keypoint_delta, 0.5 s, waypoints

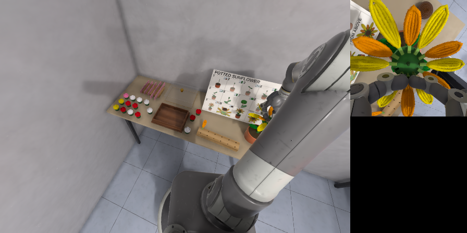R 496 598 413, 3 99 -11, 12 -11 -99, 0, tips 0 -13 158, 30 111 167, 0 9 160, -30 112 168. Base. Camera 811, 0 81 59, 100 0 0

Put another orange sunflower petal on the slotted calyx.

R500503500500501500501501500t500503498i500501500m500497498r500504497 B500500501
